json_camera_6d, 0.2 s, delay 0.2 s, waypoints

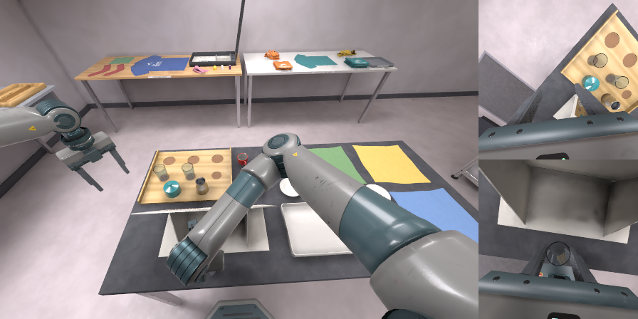R -106 348 590, 0 53 85, 100 -5 3, 55. L -458 68 636, 1 69 72, 60 -58 55, 86. Base. Camera 730, -1 -69 -72
{"right": {"position": [-0.106, 0.348, 0.590], "rotation": [-0.057, -0.848, 0.528, 0.998, -0.046, 0.033], "gripper": 0.055}, "left": {"position": [-0.458, 0.068, 0.636], "rotation": [-0.798, -0.431, 0.421, 0.602, -0.582, 0.546], "gripper": 0.086}, "base": [0.000, 0.000, 0.000]}

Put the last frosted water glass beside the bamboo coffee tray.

{"right": {"position": [-0.107, 0.328, 0.568], "rotation": [-0.056, -0.849, 0.525, 0.998, -0.046, 0.033], "gripper": 0.052}, "left": {"position": [-0.457, 0.068, 0.636], "rotation": [-0.798, -0.431, 0.421, 0.602, -0.582, 0.546], "gripper": 0.086}, "base": [0.000, -0.001, 0.000]}
